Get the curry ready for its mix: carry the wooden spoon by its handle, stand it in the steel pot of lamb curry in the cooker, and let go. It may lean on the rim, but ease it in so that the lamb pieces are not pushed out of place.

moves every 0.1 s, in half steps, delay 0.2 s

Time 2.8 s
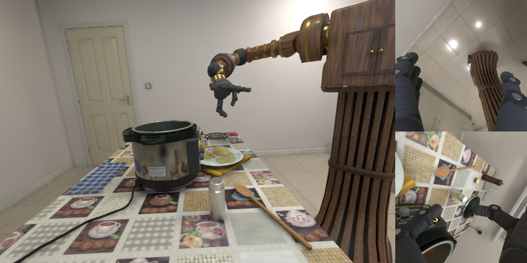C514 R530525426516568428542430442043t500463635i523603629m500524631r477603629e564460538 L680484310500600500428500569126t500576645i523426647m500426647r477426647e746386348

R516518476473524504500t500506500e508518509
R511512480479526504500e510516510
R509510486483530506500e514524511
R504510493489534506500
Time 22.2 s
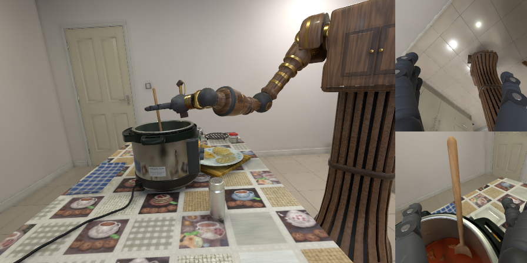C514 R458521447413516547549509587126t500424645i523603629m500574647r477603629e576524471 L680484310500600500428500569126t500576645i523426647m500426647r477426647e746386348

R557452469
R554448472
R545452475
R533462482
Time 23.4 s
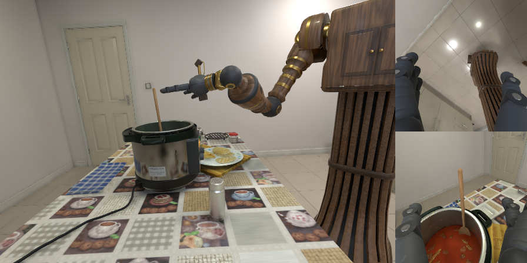C514 R477504436413516547549509587126t500424645i523603629m500574647r477603629e584528465 L680484310500600500428500569126t500576645i523426647m500426647r477426647e746386348

hold
hold
hold
hold
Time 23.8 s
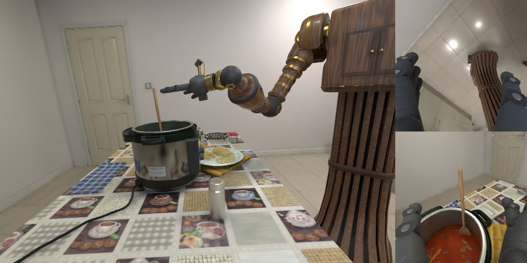C514 R477504436413516547549509587126t500424645i523603629m500574647r477603629e584528465 L680484310500600500428500569126t500576645i523426647m500426647r477426647e746386348

done
